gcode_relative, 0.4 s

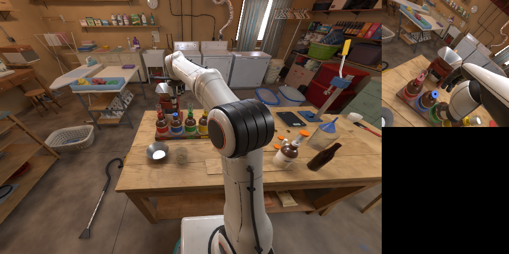R 730 222 334, 0 1 -100, 99 13 0, 50, tips 22 31 176, 33 102 178, 8 102 178, -14 58 92, -30 56 83. Base. Camera 26 153 747, 75 -4 -66, -5 -100 0

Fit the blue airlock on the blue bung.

G91 G1 X-29.6 Y-91.1 Z-18.2 A-0.3 B-0.3 C-0.4 S50.1
M100 (middle) 1.0 0.4 0.0
M100 (ring) 0.0 -0.9 -0.3
M100 (little) -0.2 -1.2 1.1
